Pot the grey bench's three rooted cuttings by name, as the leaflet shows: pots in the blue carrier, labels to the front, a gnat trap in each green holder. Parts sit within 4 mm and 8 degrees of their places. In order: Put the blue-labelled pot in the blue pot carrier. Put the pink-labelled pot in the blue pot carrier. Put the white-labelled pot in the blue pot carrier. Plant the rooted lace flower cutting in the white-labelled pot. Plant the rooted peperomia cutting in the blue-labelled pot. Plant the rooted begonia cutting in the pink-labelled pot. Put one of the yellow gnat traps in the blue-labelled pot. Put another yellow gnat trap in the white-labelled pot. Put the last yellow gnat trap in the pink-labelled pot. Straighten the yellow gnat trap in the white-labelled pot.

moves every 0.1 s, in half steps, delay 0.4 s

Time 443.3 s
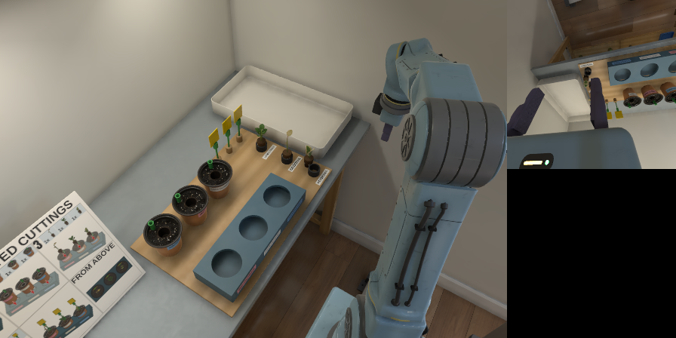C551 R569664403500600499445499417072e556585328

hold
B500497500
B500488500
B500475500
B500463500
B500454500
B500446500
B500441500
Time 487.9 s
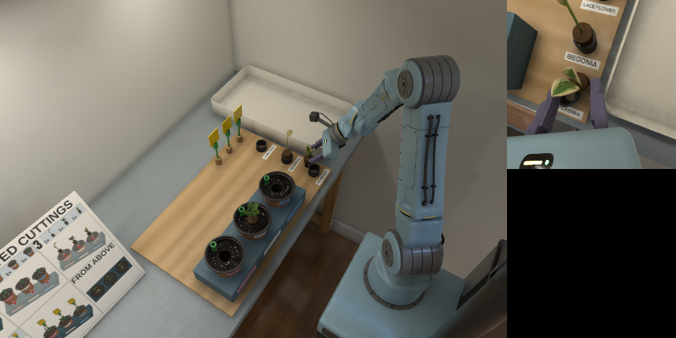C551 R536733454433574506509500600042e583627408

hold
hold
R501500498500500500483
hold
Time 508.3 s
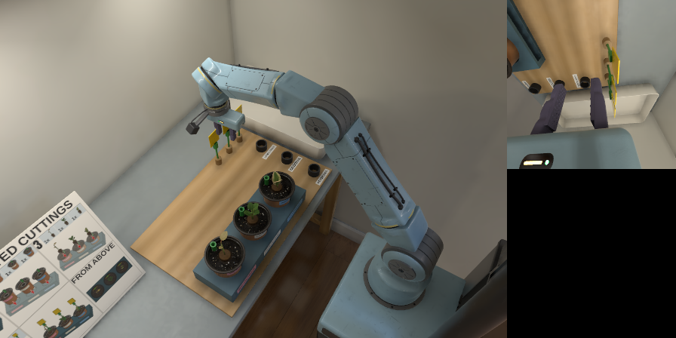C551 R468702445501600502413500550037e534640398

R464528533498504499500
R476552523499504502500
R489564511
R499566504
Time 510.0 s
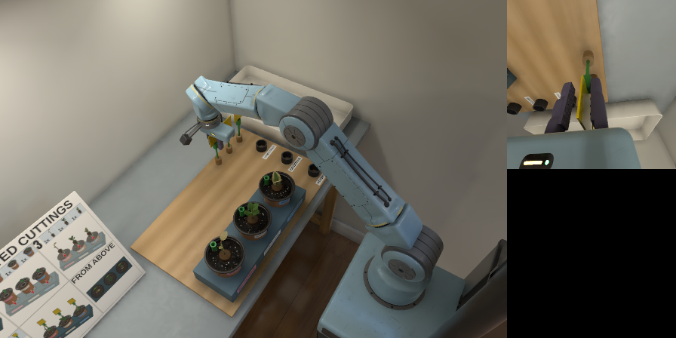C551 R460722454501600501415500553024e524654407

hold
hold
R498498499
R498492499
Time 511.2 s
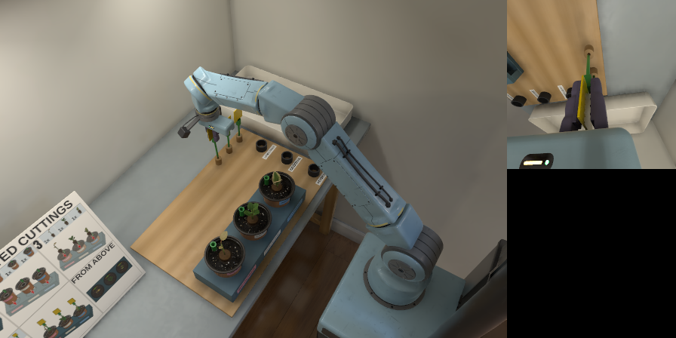C551 R460713453501600501415500553010e525652406

R579452430
R578456431
R575460433497500501500
R568468440497502501500
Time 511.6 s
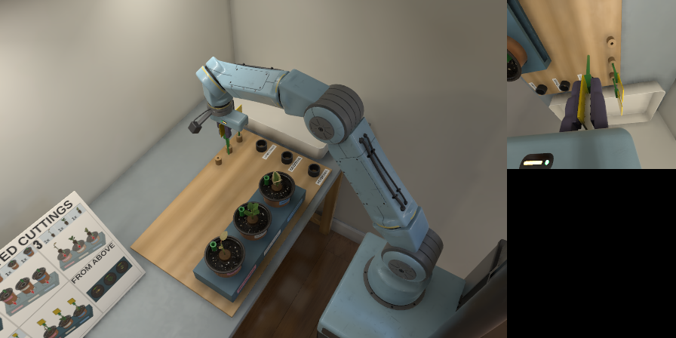C551 R473699442500600501416500554010e536637396

R559476448
R546486458
R536496469498500499500
R522504483
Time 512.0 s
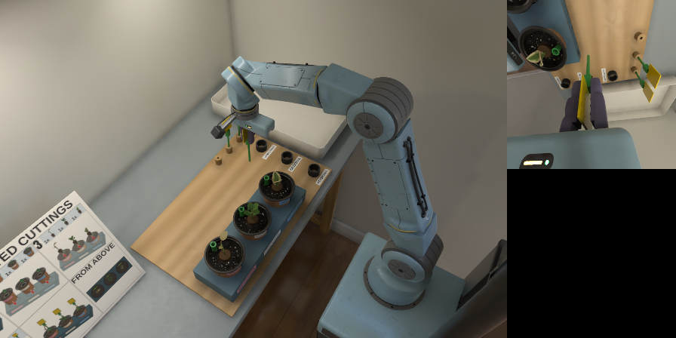C551 R490690427499600499416499554010e554623384

R510510491
hold
hold
hold
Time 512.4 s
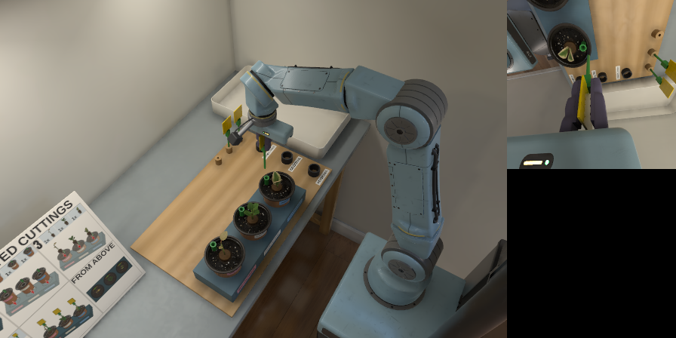C551 R499687419499600498416500554010e565618375

hold
hold
R499500502
hold
R501500503
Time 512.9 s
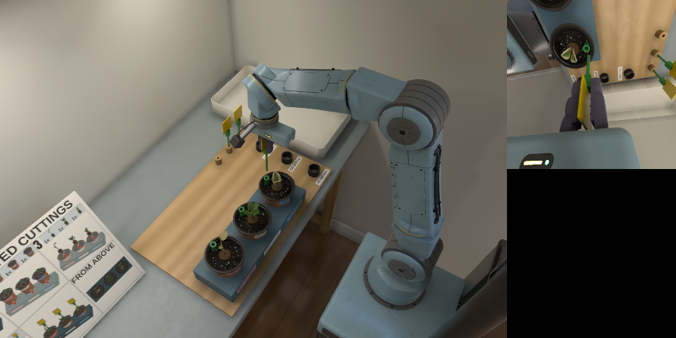C551 R500689418499600498416500554010e566618374

hold
hold
R501504492
R501512485499502502500
R501524487500502504500
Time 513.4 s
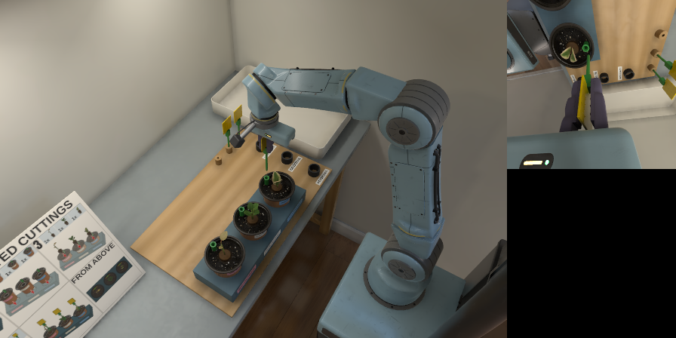C551 R500689418499600498416500554010e565618375

R501534492
R500536496
R499532497
R500526500
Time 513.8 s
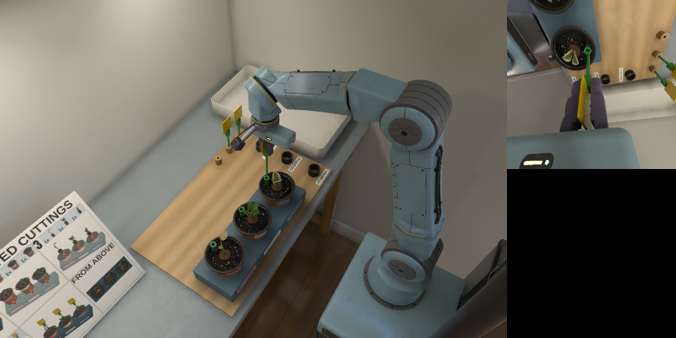C551 R500690417498600498417499555010e566618374

R500518500
R500514500
R500508500
R500504500
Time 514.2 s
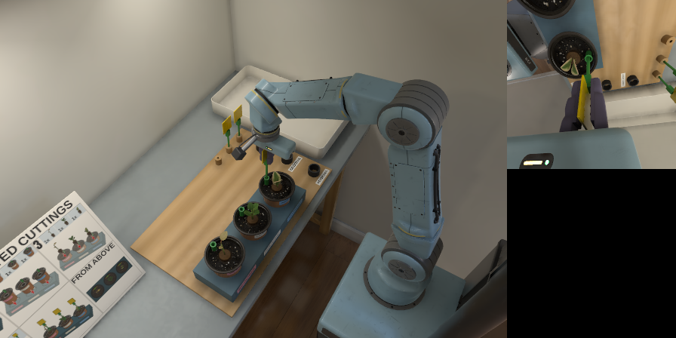C551 R500698416497600498417499555010e565618374

hold
hold
R500500500500500500510
R500500500500500500505
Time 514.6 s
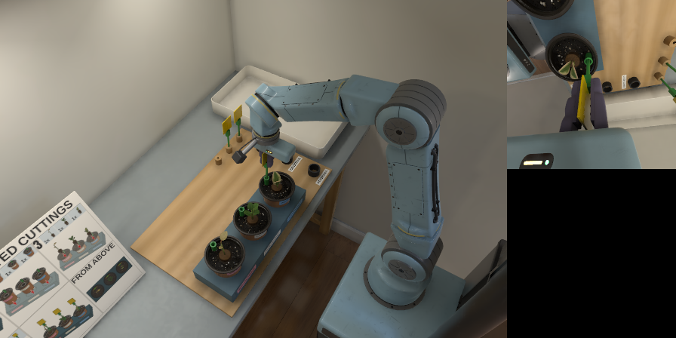C551 R500700416497600498417498555010e564618375

hold
hold
R500496500
R499486502
R499468502
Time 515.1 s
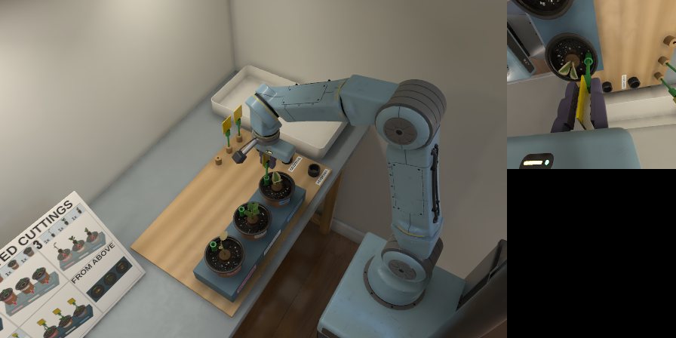C551 R500700416497600498417498555016e564618375

R501448503
R501426503
R500412504
R492422521
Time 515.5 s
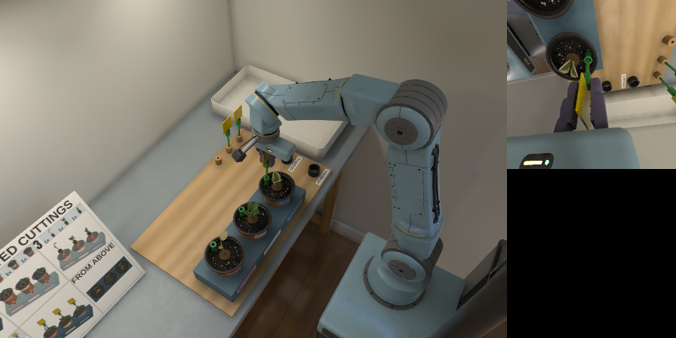C551 R500698416497600498417498555016e565618375

R476454551
R461496579498498499500
R453534595498496499500
R449558598500494500500
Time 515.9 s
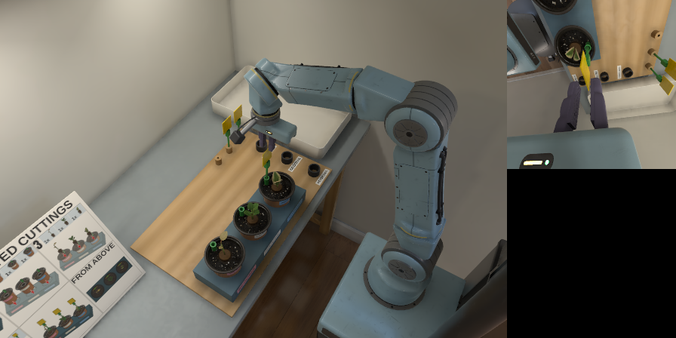C551 R500681417497600498417498555016e568617373

R451570595500494500500
R456572586500496500500
R462566577499496502500
R469552563
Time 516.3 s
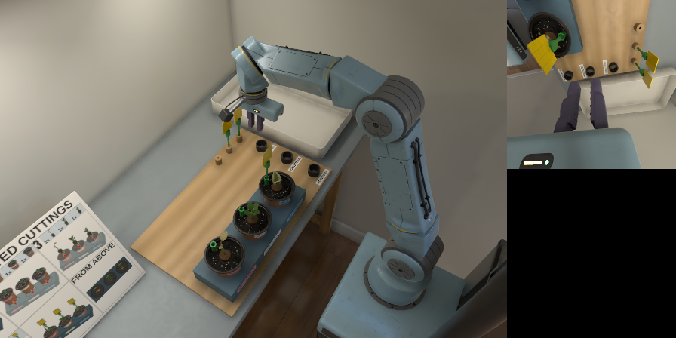C551 R492682434497600497415499553016e558622383

R475540553500498500500
R480528540
R487516527
R494508515
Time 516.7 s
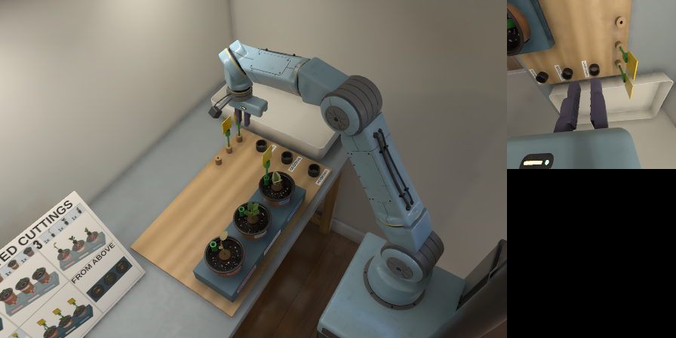C551 R482696452497600496414499550016e544633398

R498504506
hold
hold
R492500505500500500508
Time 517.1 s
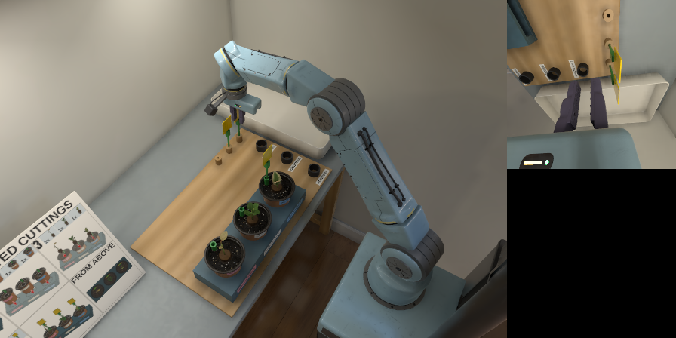C551 R479701459498600496413500550016e539640405

R482500514
R468502528500504500500
R458508535502506501500
R460530532502504501500
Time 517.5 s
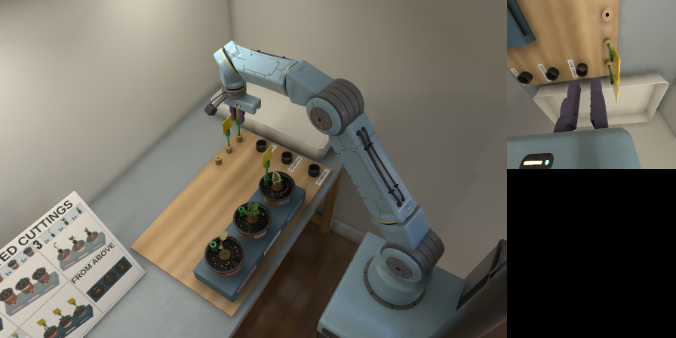C551 R478701460497600496413500550016e538641406

R471550521500502500500
R486564509500502500500e491524518
R495566502
R501556498
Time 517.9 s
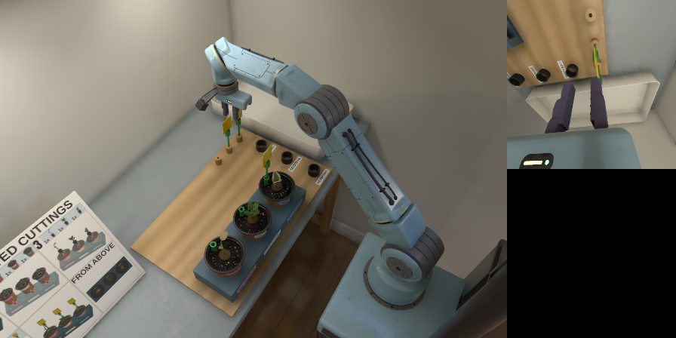C551 R471703466497600497415499552024e532649411

R501546496
R503530497
R503516499
R501508498
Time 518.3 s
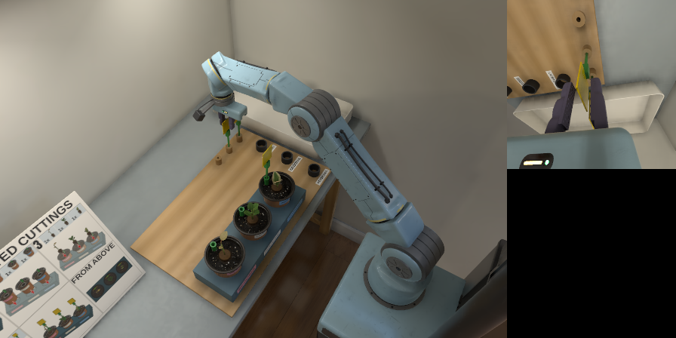C551 R468716468498600497415500553024e529655415

hold
hold
hold
R500500500500500500476
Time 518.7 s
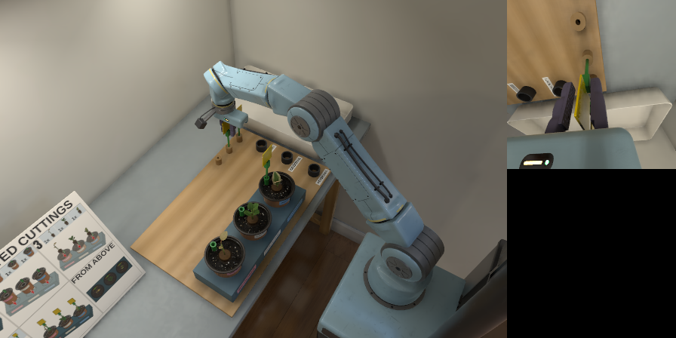C551 R469722467498600497415499553024e529656415

hold
hold
hold
hold
hold
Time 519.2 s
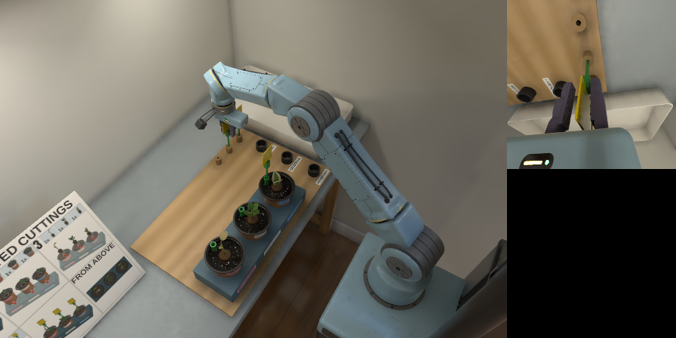C551 R469722467497600497415499553021e529655415

R500498500
R499490502
R499478502
R502460501
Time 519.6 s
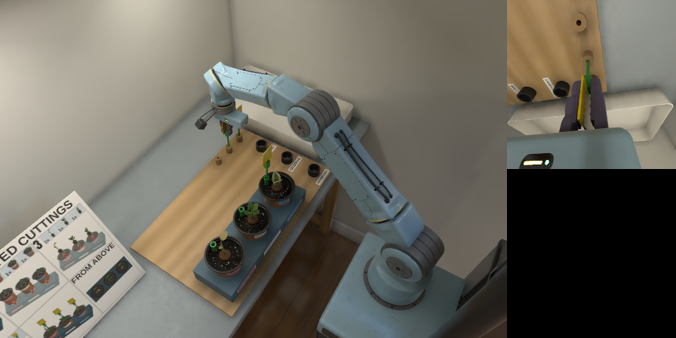C551 R469722467498600497415500553010e529655415

R503442497
R506436472
R510438442
R515444411501500498500
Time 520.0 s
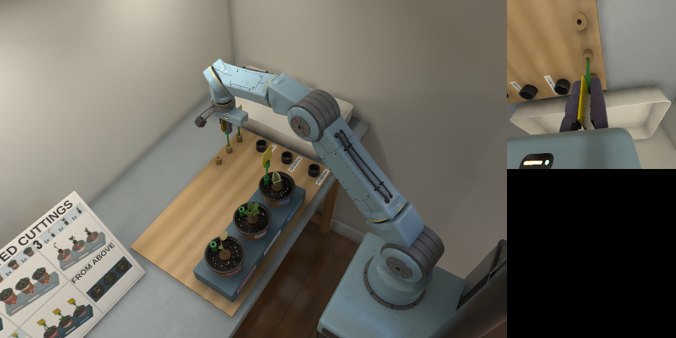C551 R469719467498600497415500553010e529655415

R520452392
R521458384501500498500
R522460382503502497500
R521462379
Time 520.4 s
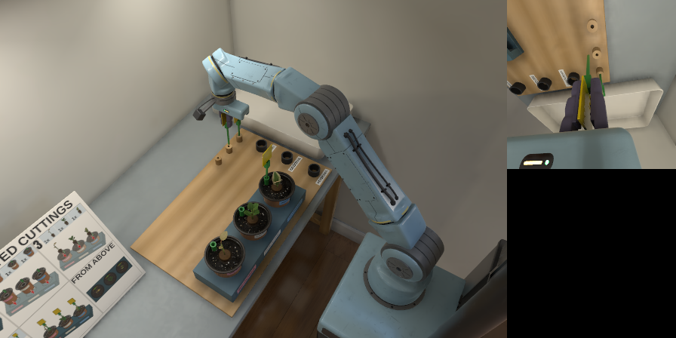C551 R470706459497600498415499553010e532648409

R523464380
R521468384501500498500
R520470386501500496500
R518476398
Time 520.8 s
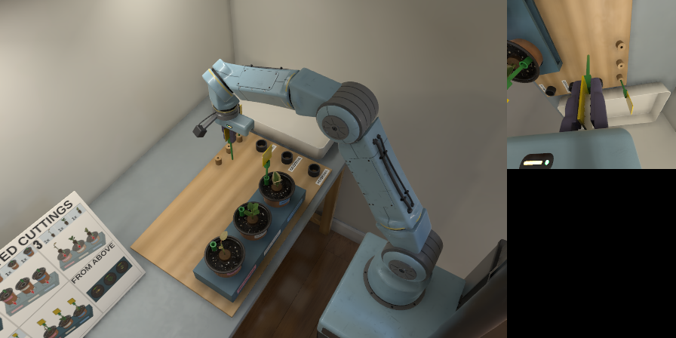C551 R475697433499600500416499554010e541632391

R515482411
R511490427
R509498443
R507504466
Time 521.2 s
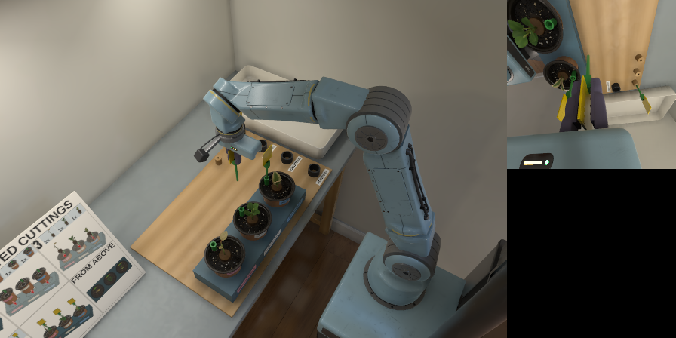C551 R480690408500600501416499554010e552622376

R503510482
hold
R501502498501500498500
hold
